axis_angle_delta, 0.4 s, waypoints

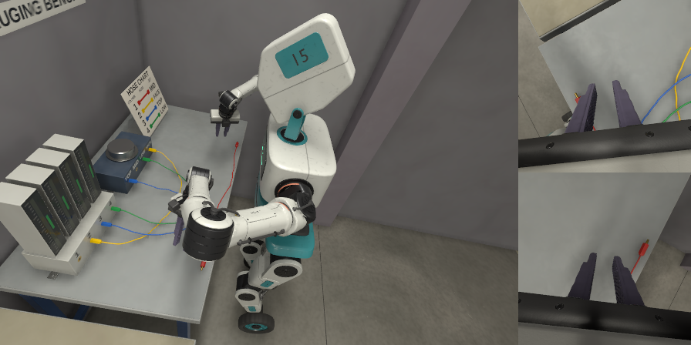R 328 -390 120, 9 -33 -94, -96 -27 0, 29. L 371 241 115, 14 31 -94, 92 -40 0, 29. Base. Camera 239 716 946, -9 -72 -69, -98 -4 18

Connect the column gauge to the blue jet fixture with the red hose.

right position: -8.4 -9.1 -3.6; rotation: -0.01 0.02 -1.00 19.4
left position: -7.4 1.9 -3.7; rotation: 0.01 0.01 1.00 19.2
base: 0.0 0.0 0.0
